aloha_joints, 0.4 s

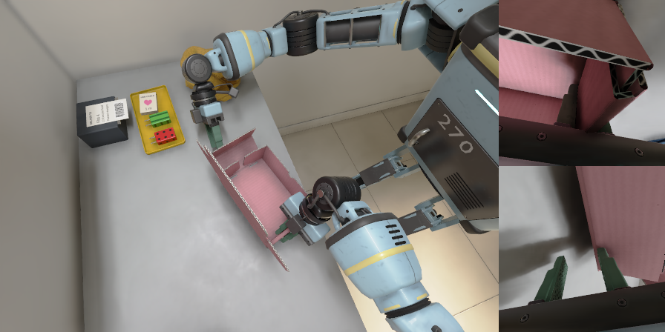R joints 76 44 -48 63 105 -82 -5, 575 -299 53, 0 70 -72, -19 71 68, 42. L joints 101 9 -103 98 49 -87 111, 485 -1 23, 44 12 -89, -26 96 0, 13. Torso joints 430. Base. Camera 629 43 646, -18 -38 -91, -94 34 5
[1.760, 0.152, -1.793, 1.717, 0.851, -1.521, 1.945, 0.12, 1.325, 0.772, -0.845, 1.104, 1.829, -1.438, -0.085, 0.39, 0.430, 0.000, 0.000, 0.000]

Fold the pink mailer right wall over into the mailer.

[1.750, 0.140, -1.812, 1.694, 0.829, -1.522, 1.956, 0.12, 1.240, 0.841, -0.824, 1.345, 1.859, -1.254, 0.052, 0.64, 0.430, 0.000, 0.000, 0.000]
